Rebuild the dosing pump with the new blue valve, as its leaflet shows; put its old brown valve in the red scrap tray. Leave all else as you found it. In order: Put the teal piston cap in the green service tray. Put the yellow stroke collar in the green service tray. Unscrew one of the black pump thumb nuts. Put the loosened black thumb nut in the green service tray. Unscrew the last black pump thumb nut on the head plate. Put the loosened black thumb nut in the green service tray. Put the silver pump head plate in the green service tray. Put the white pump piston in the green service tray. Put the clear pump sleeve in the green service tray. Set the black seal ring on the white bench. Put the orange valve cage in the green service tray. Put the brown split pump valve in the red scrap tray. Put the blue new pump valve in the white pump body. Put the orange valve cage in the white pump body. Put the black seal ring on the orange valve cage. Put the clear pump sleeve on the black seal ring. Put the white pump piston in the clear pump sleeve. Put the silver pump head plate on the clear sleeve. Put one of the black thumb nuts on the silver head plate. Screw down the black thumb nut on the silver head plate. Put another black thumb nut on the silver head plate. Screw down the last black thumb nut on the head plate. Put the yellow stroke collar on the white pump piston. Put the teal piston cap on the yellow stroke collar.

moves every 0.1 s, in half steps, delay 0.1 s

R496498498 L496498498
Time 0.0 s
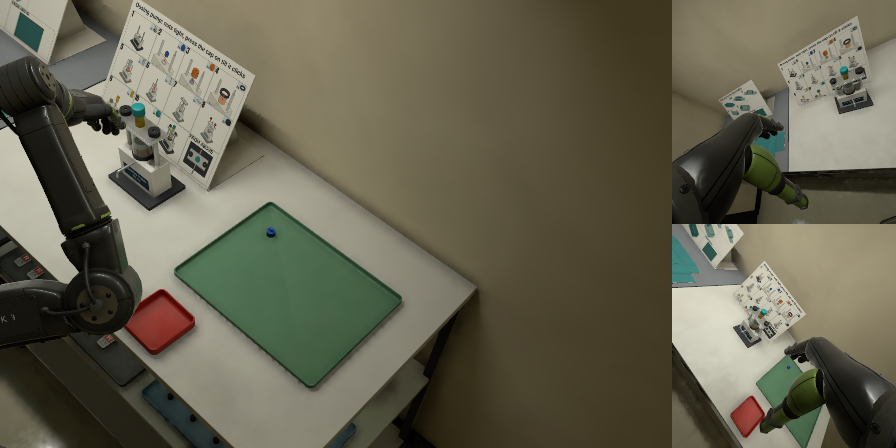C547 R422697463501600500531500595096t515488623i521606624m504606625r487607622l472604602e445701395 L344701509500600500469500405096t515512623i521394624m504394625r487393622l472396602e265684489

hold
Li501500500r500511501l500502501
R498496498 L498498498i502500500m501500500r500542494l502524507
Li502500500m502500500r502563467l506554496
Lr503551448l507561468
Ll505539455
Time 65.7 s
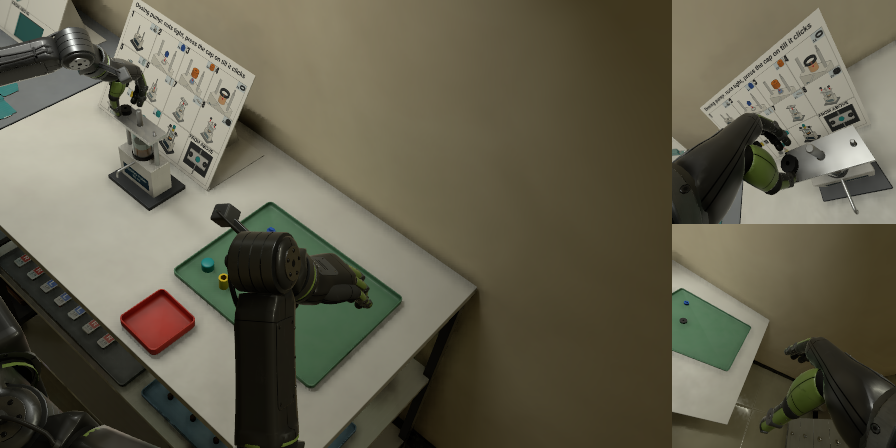C547 R517697390501600500576500565096t515488623i521606624m504606625r487607622l472604602e502701321 L420754559500600500449500414037t513481625i523430625m506430625r490460566l479461560e335716509

L514498460t506493499
L486498443t502497499e467492491
L467496469t499500500
L462496506
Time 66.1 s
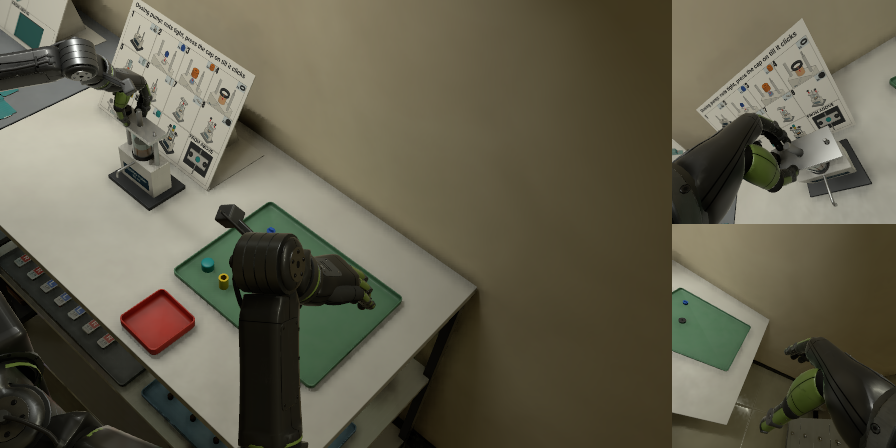C547 R518697391500600500576500565096t515488623i521606624m504606625r487607622l472604602e502701321 L419754552500600501449501414032t517476624i524430625m506429625r490460566l479461560e332715508

L460500524
L453502529
L448502523m498508498
L452500521m499508498
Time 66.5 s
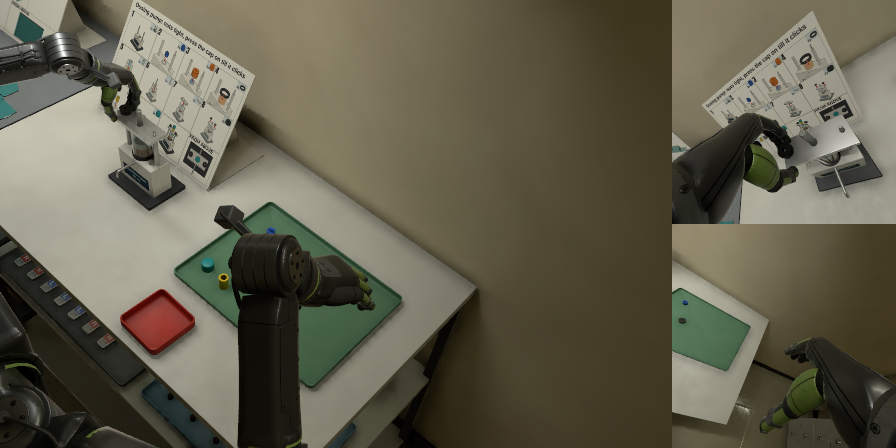C547 R518697391500600500576500565096t515488623i521606624m504606625r487607622l472604602e502701321 L411754557501600501448501415037t516477624i525422626m506428625r490460566l479461560e326714506

L487498533i498508499m500502499
L528498541i499507499m500499500
L544500520i500501500
L539498492m500499501
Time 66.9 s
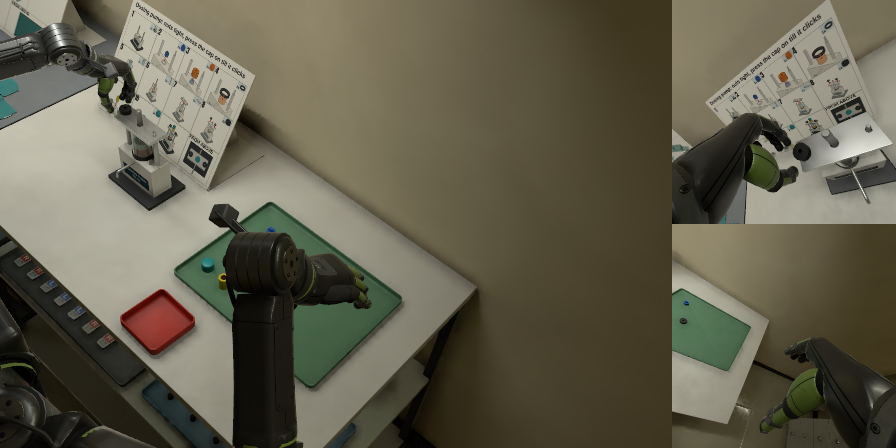C547 R518697391501600500576500565096t515488623i521606624m504606625r487607622l472604602e502701321 L414754563500600500449500414033t514478624i523431625m506429625r490460566l479461560e332715508

L528496479
L528496477t504499500i500499500
L532496481t506496500
L534496481t507494500
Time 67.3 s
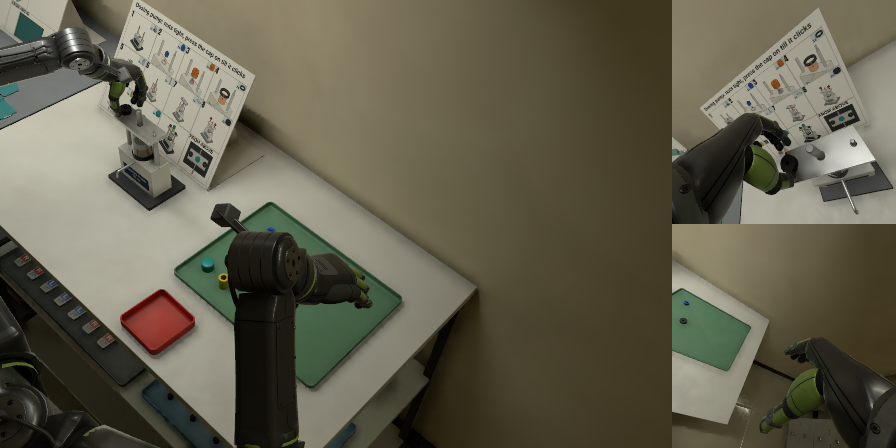C547 R517697391501600500576500565096t515488623i521606624m504606625r487607622l472604602e502701321 L419754560500600500449500414038t512483625i524430625m506429626r490460566l479461560e335716509

L514498460t506492499
L486498443t502496500e467492491
L467496469t499500500
L460496506
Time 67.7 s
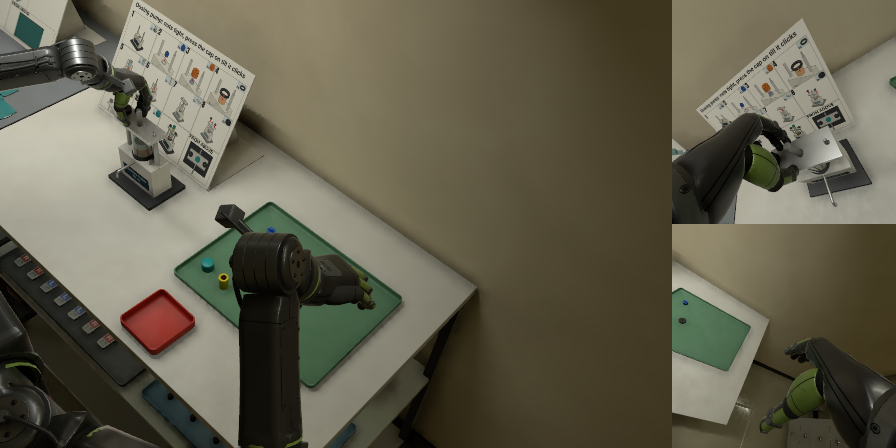C547 R518697391500600500576500565096t515488623i521606624m504606625r487607622l472604602e502701321 L419754552500600501449501414032t517476624i524429625m506429626r490460566l479461560e332715508

L460500524
L459502528t499501500
L484502520m499508498
L509500513m500506498
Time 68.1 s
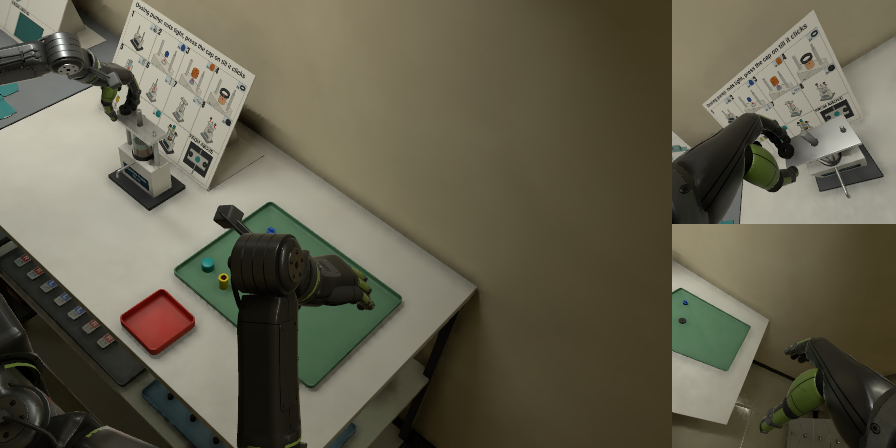C547 R518697391501600500576500565096t515488623i521606624m504606625r487607622l472604602e502701321 L413754557500600500449501414034t515477624i524426626m506429626r490460566l479461560e328715507

L517498506i499504500m500501499
Li500502500m500499500
hold
Li500499500
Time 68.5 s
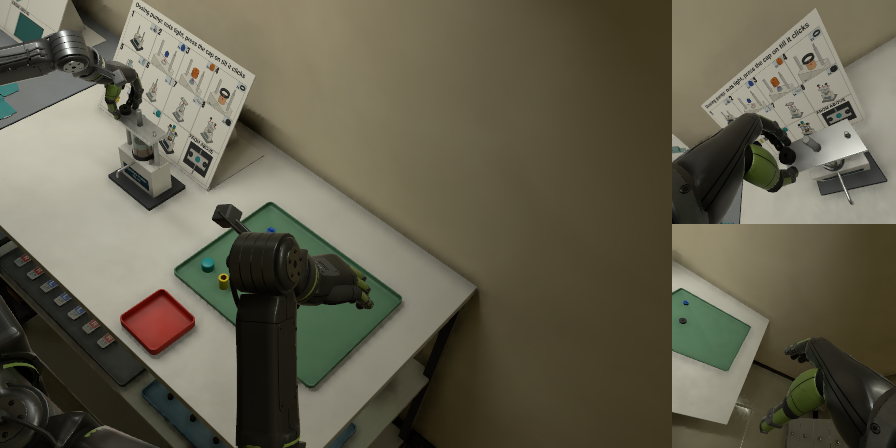C547 R518697391501600500576500565096t515488623i521606624m504606625r487607622l472604602e502701321 L415754558500600500449500414033t515477624i524429626m506429625r490460566l479461560e331715508

L498498498i500499500
hold
Lt500495500i500505500m500504500
hold
Lt500495500i500506500m500504500
Lt500495500i500506500m500504500
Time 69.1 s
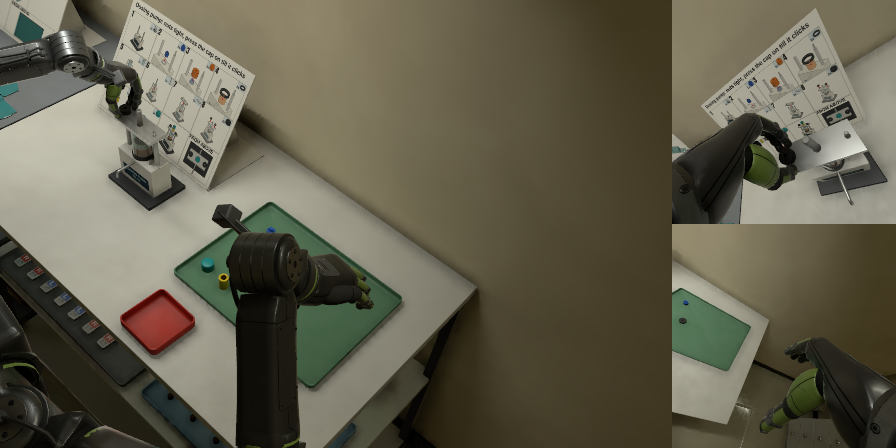C547 R518697391501600500576500565096t515488623i521606624m504606625r487607622l472604602e502701321 L415754558500600500449500414024t515472625i524434626m506433625r490460566l479461560e331715508

Lt500495500i500506500m500504500
Lt500501500i500501500m500504501
Lt500496499i500503499m500501500
Lt501490497i499505498m500503498r500500498l500500498
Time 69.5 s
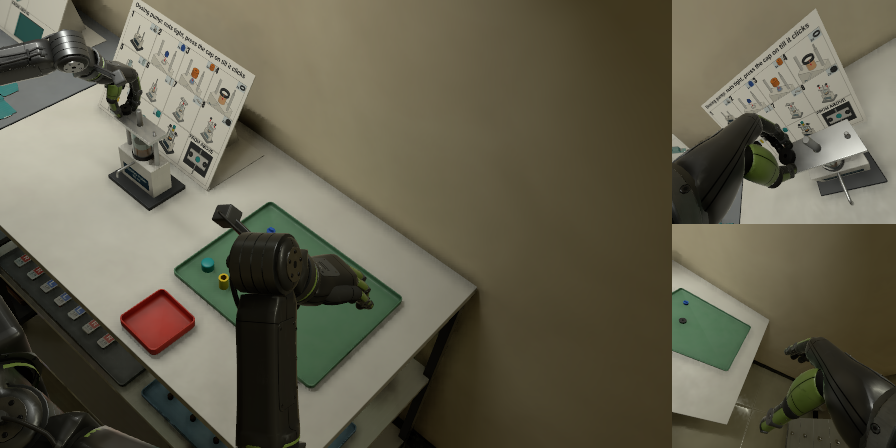C547 R518697391501600500576500565096t515488623i521606624m504606625r487607622l472604602e502701321 L415754558500600500449500414021t515472625i524436626m506436626r490460566l479461560e331715508

Lt501485496i499507498m500504497r500500497
Lt501489497i499506498m500504498l501500497
Lt501489497r500500497
L498496498m500505498r500500497l501499498
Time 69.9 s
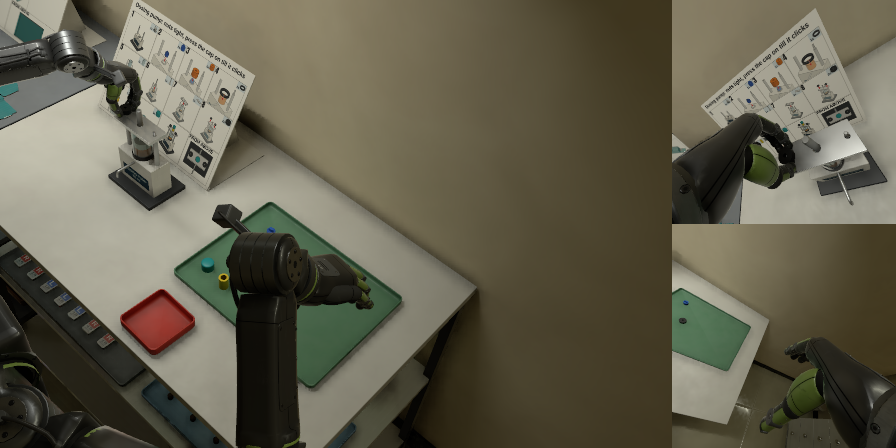C547 R518697391501600500576500565096t515488623i521606624m504606625r487607622l472604602e502701321 L415754558500600500449500414019t515470624i524437625m506435625r490460563l479461557e331715508

L500494498i499507498l500500498
L500492498r500500497l500500498
L500492498t502489497l500500498
Lt502488497r500499497l500499498
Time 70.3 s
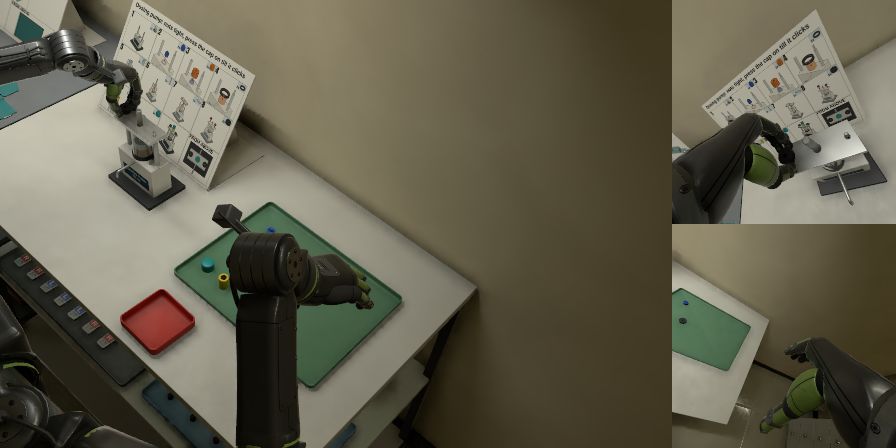C547 R518697391501600500576500565096t515488623i521606624m504606625r487607622l472604602e502701321 L415753558500600500449500414019t515470624i524437625m506436625r491460559l479460554e331715508

L500496498m500506498l500499498
Ll500499498
Lt502487496r499499499
L498494498r499499499l500499499
L498480498t502486496i498507498
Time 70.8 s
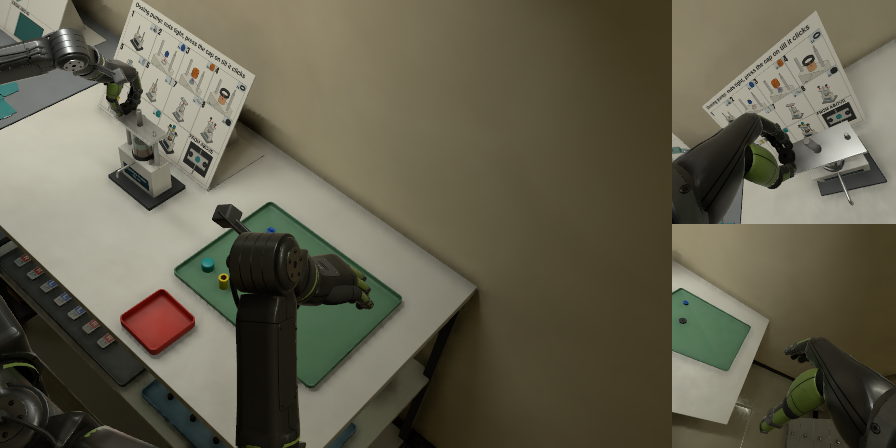C547 R518697391501600500576500565096t515488623i521606624m504606625r487607622l472604602e502701321 L416753558500600500449500414019t515470624i524437625m507436625r490459557l478459552e331715508

L498462498i498508498r500499499
L500450498
L503444494500502500500r500499499
L518440482500506500500
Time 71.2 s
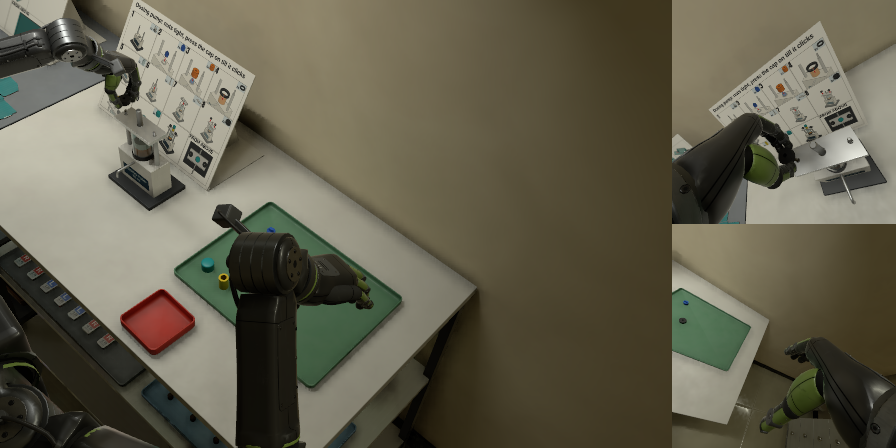C547 R518697391501600500576500565096t515488623i521606624m504606625r487607622l472604602e502701321 L416743558500600500448500414019t515470624i524437626m507436625r490458556l478458551e333713508

L537442468500510500500
L560466452500514500500e541484510
L574494440500514500500
L580510436500514500500
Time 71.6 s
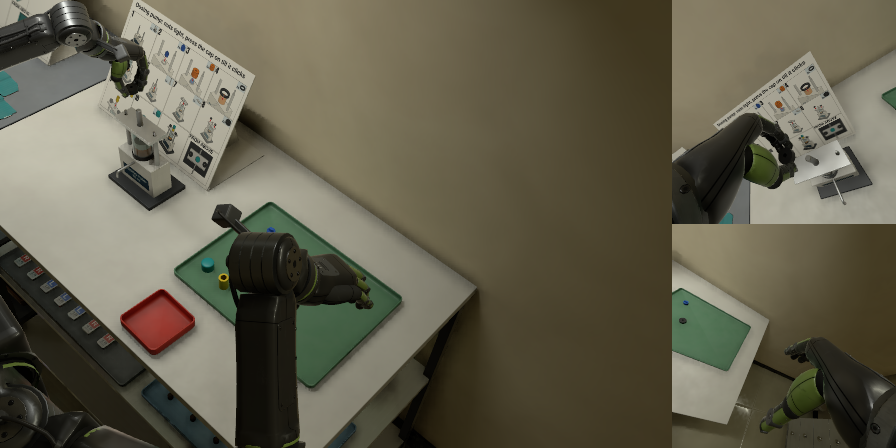C547 R518697391501600500576500565096t515488623i521606624m504606625r487607622l472604602e502701321 L426736550500600500442500419019t515470624i524437626m507436625r490457556l478458551e341710510

L580520434500514500500
L578528436500514500500
L576534438500514500500
L573540441500514500500e555510503
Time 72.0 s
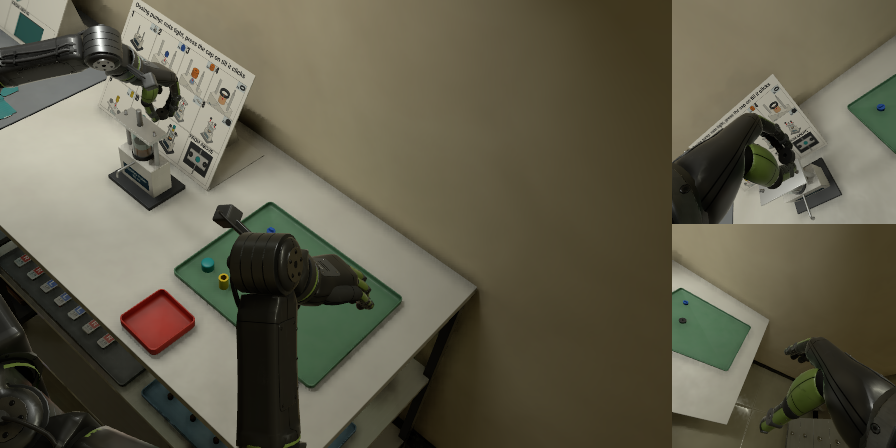C547 R518697391501600500576500565096t515488623i521606624m504606625r487607622l472604602e502701321 L443741536500600500433500425019t515470624i524437626m506436625r490457556l478458551e353712512

L571546443500514498500e556510500
L569552445500514498500
L565558447500512500500
L561562450500512500500
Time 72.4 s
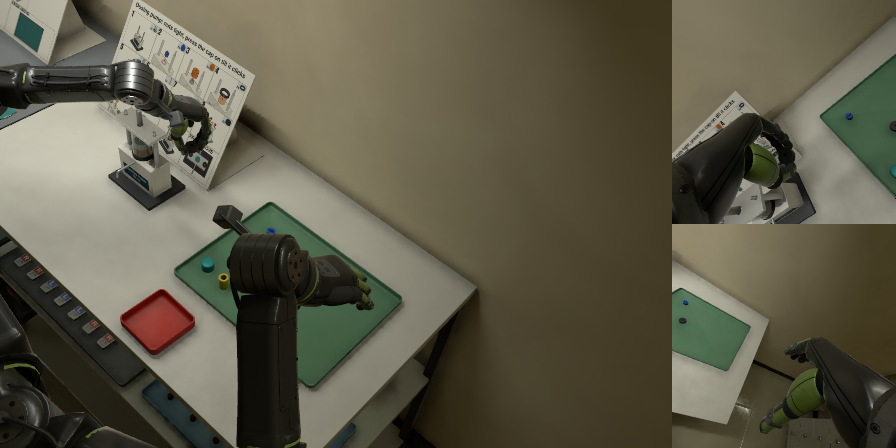C547 R518697390501600500576500565096t515488623i521606624m504606625r487607622l472604602e502701321 L459752523500600500426500433019t515470624i524437626m507436625r490457556l478458551e366716511

L560568452500512498500
L558570454500512498500
L554572456500512500500
L552576457500512500500
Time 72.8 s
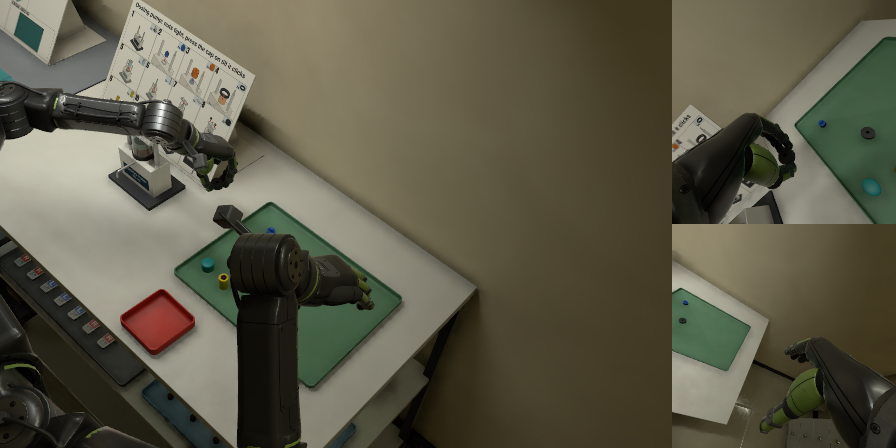C547 R518697390501600500576500565096t515488623i521606624m504606625r487607622l472604602e502701321 L473768513500600500420500440019t515470624i524437626m507436625r490457556l478458551e377724509

L550578457500512498500e550532479
L546580461500512498500
L539582470502512498500
L520576482502508498500
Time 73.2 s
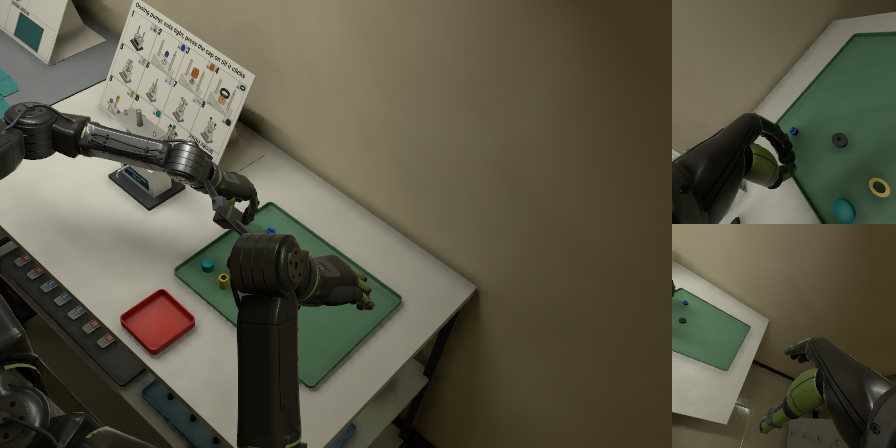C547 R518697390501600500576500565096t515488623i521606624m504606625r487607622l472604602e502701321 L485788503500600500414500449019t515470624i524437626m507436625r490457556l478458551e387732503

L504564496500504498500
L498544502
L496526500
L498510498
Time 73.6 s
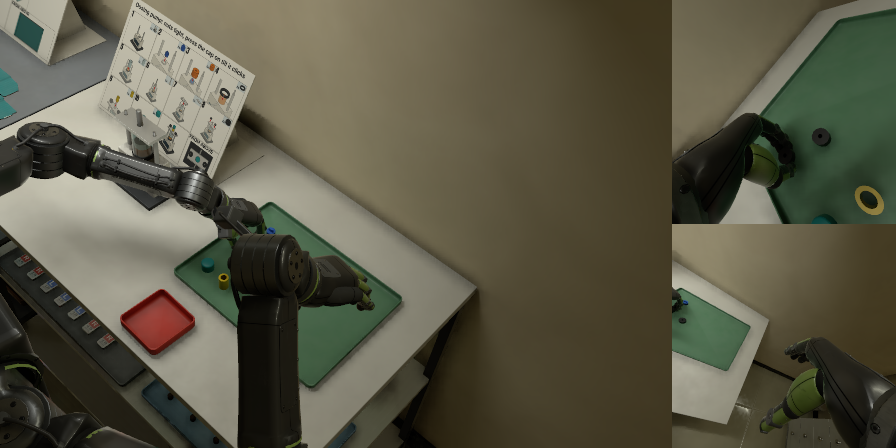C547 R518697390501600500576500565096t515488623i521606624m504606625r487607622l472604602e502701321 L486798503500600500413500451019t515470624i524437626m507436625r490457556l478458551e388738501

hold
hold
hold
L496500500500500502500t501493498i500504499m500503499
Lt500499500i500499500m500501500
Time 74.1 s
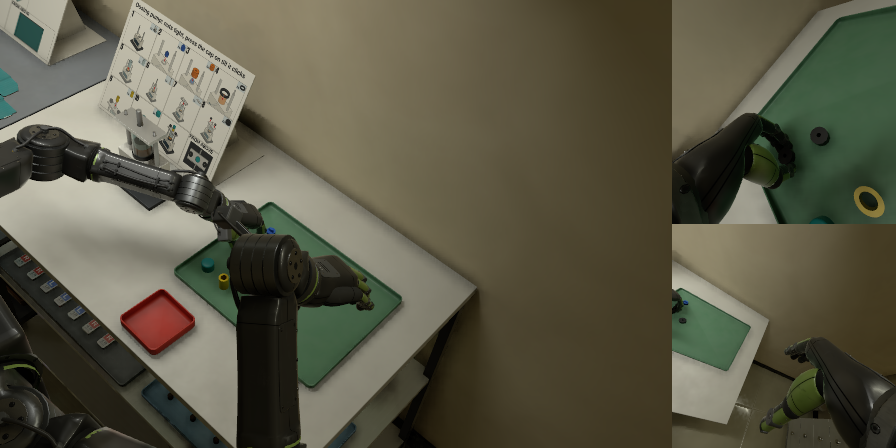C547 R518697390501600500576500565096t515488623i521606624m504606625r487607622l472604602e502701321 L486799502500600500413500451019t515470624i524437626m507436625r490457556l478458551e388738501

L496498500t500502500i500498500m500498500
Lt500504500i500495500m500495500
L496496500t500510500i500488500m500489500r500501502l500501501
L498492500t500521499i500477499m500482500r500503503l500500503
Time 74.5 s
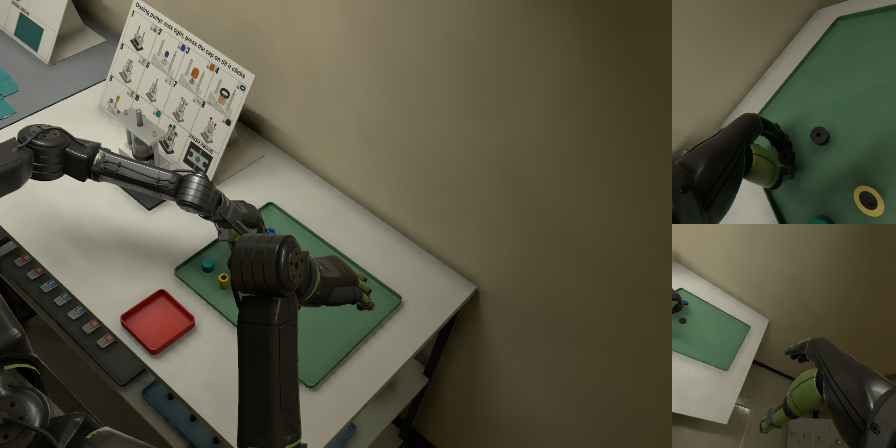C547 R518697390500600500576500565096t515488623i521606624m504606625r487607622l472604602e502701321 L486799502500600500413500451025t515474624i524434625m507432625r490457556l478458551e388738501

L498474500t500516500i499478499m500486500r500502506l500501503
L496452500t500509500i500491500r500501504l501502506
L483428510500496500500t500501500i500501500e484460518
L468414523500492500500r500500502l500500503
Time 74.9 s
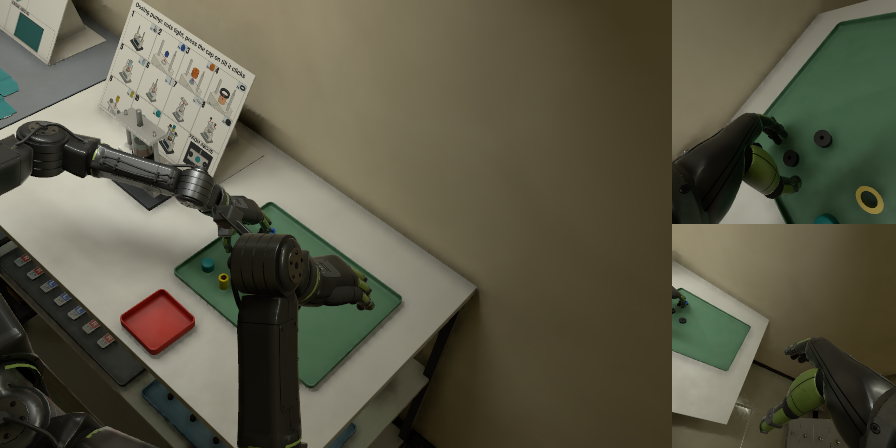C547 R518697390501600500576500565096t515488623i521606624m504606625r487607622l472604602e502701321 L485790503500600500414500449060t515491624i524414625m507416625r490460562l479461557e387733503

L451414537500490500500i500502500r500500502l500500502
L438422544500490500500r500500502
L430424549500490500500r500500502
L431426551498490500500r500500502
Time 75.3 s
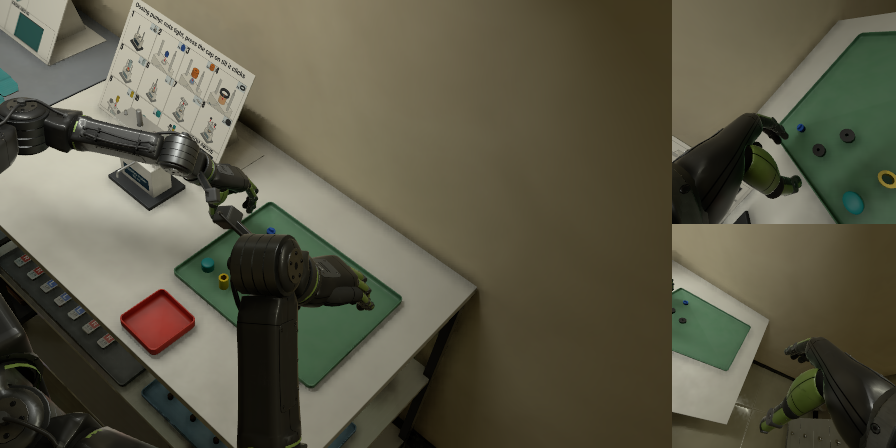C547 R518697390501600500576500565096t515488623i521606624m504606625r487607622l472604602e502701321 L475774511500600501417501444059t515490624i524416625m507416625r490460564l478461559e375725509

L431432551498490500500r500500502
L429432551500490500500e439464512
L427434553500490500500e437466508
L425438554500490500500e438474504
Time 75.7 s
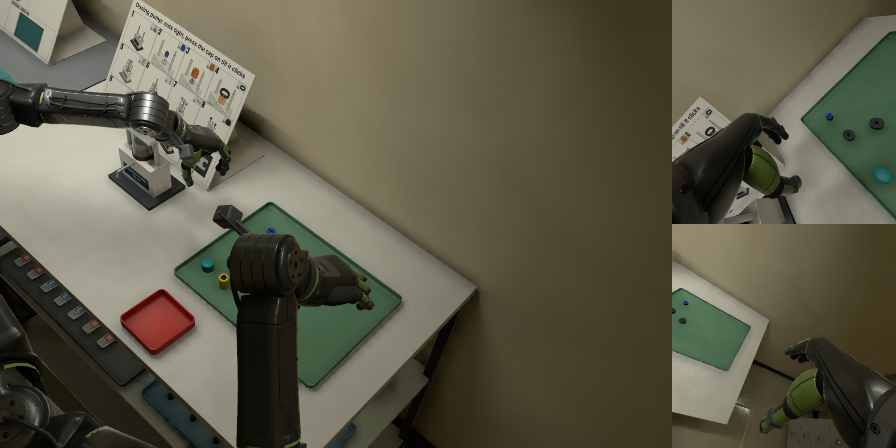C547 R518697390500600500576500565096t515488623i521606624m504606625r487607622l472604602e502701321 L460759523501600500422501437059t515490624i524416625m507416625r490460566l478461559e360717512

L425442556500490502500e444474502
L423442558500490502500
L423444558498490500500
L421448556498490500500
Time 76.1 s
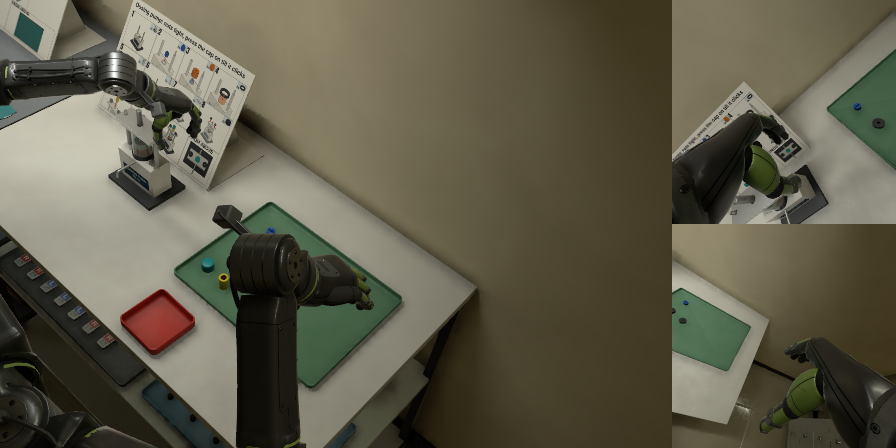C547 R518697391501600500576500565096t515488623i521606624m504606625r487607622l472604602e502701321 L443746536500600500427500431059t515490624i524416625m507416625r490460566l478461559e348713511

L421454556500490500500
L425462554500490500500
L448488539500490500500
L472514521
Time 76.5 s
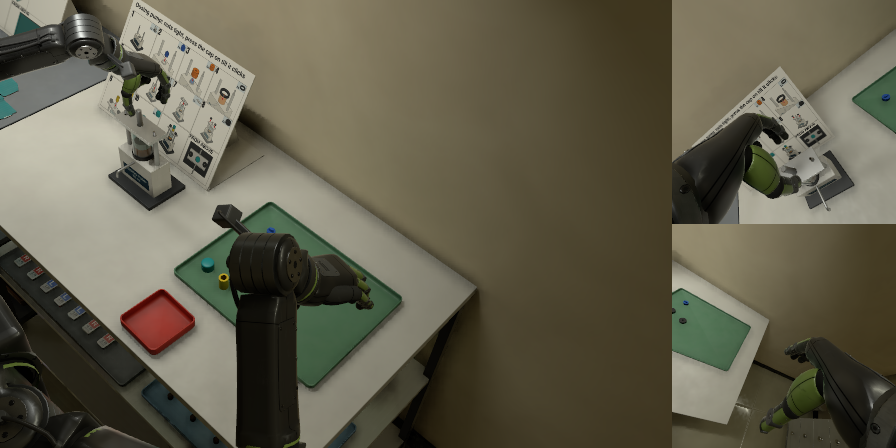C547 R518697391501600500576500565096t515488623i521606624m504606625r487607622l472604602e502701321 L427738548501600500433500426059t515490624i524416625m507416625r490460566l478461559e338711510

L489516507502496502500
L496506500
L498500498500500500500
hold
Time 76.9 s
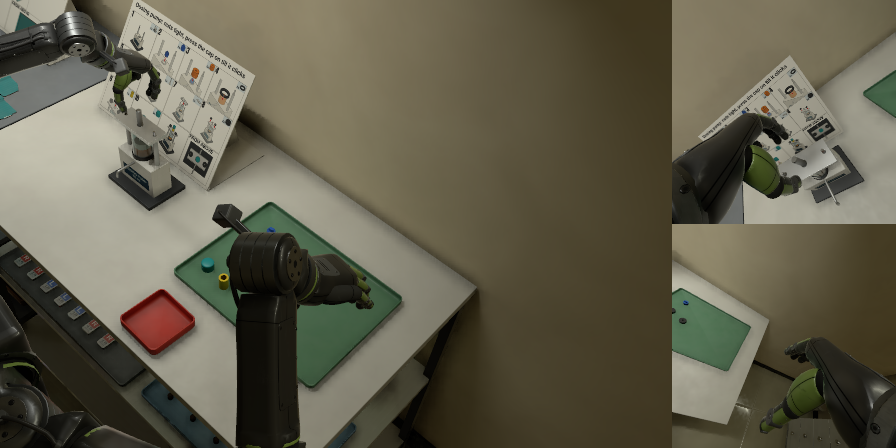C547 R518697391501600500576500565096t515488623i521606624m504606625r487607622l472604602e502701321 L425741550500600500434500425059t515490624i524416625m507416625r490460566l478461559e337712509

hold
hold
L498516500
L498538500
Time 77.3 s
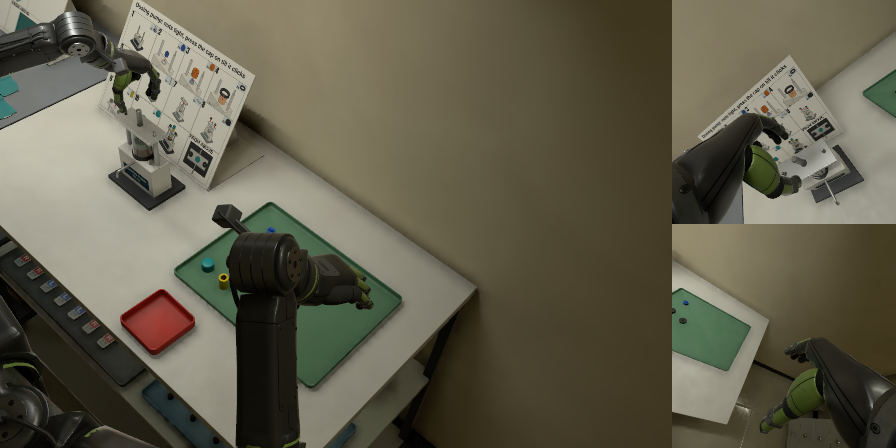C547 R518697391501600500576500565096t515488623i521606624m504606625r487607622l472604602e502701321 L425741550500600500434500425059t515490624i524416625m507416625r490460566l478461559e336712509

L498556500
L500564498
L500552498
L498532498
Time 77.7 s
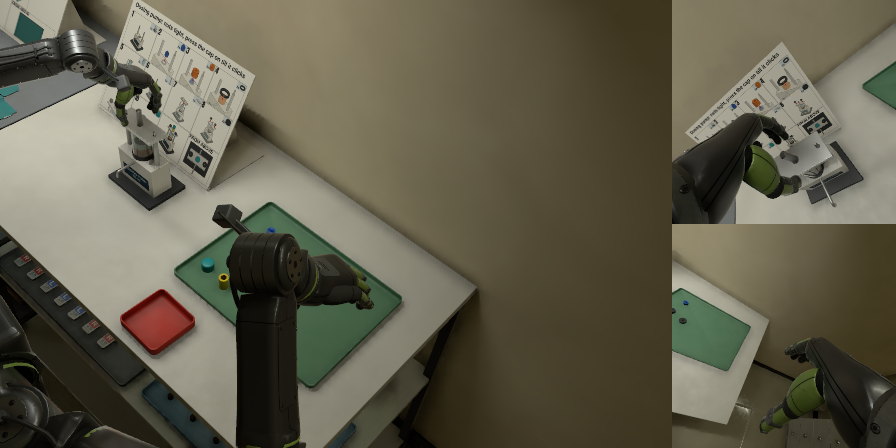C547 R518697391501600500576500565096t515488623i521606624m504606625r487607622l472604602e502701321 L425754550500600500434500425059t515490624i524416625m507416625r490460566l478461559e335716509

L498514498
hold
hold
Lt500494500i500505500m500505500
L500498498
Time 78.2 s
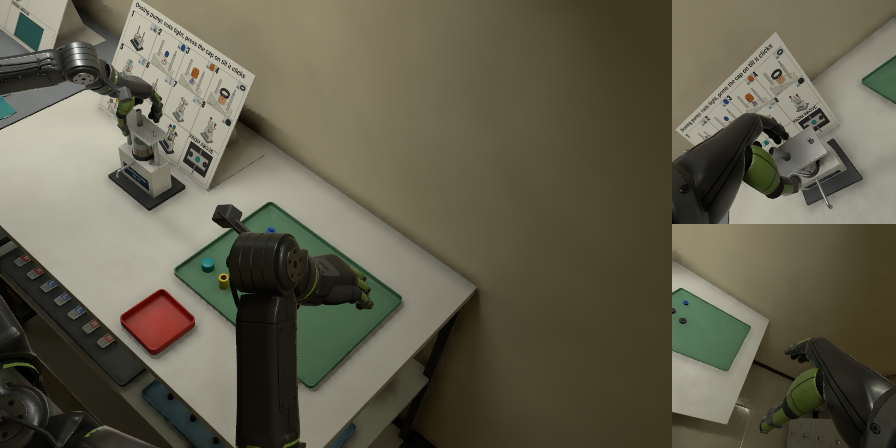C547 R518697391501600500576500565096t515488623i521606624m504606625r487607622l472604602e502701321 L425757550500600500434500425058t515490624i524417625m507416625r490460566l478461559e335717509

Li500505500m500505500
Lt500496500i500505500m500505500
L498498498i500505500m500505500
Lt500498500i500501500m500501500
Lt501493500i500501500m500501500r500500499l501500499
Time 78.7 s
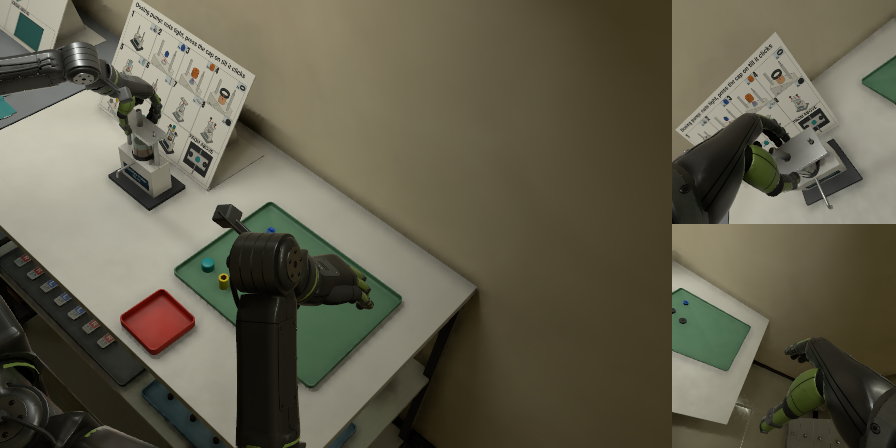C547 R518697391501600500576500565096t515488623i521606624m504606625r487607622l472604602e502701321 L425757550500600500434500425048t515485624i524423625m507422625r490460566l478461559e335717509

Lt501489499i500504500m500503499r500500497l501500497
Lt501489499m500504499
Lt500488498i499507499m499507498r500500497
L500496500r500500497l500500498
L500480500i499507499l500500498e502488502
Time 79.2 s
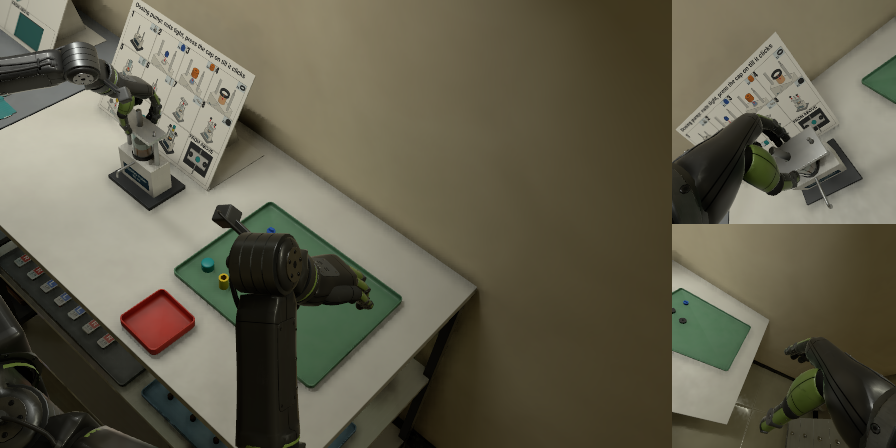C547 R518697391501600500576500565096t515488623i521606624m504606625r487607622l472604602e502701321 L425757550500600500434500425046t515483624i524423626m506423625r490460562l479460556e335717509

L498462498t501488498m500506499r500500497l500499498
L498448496
L498440496r500499497l500499498
L500438498
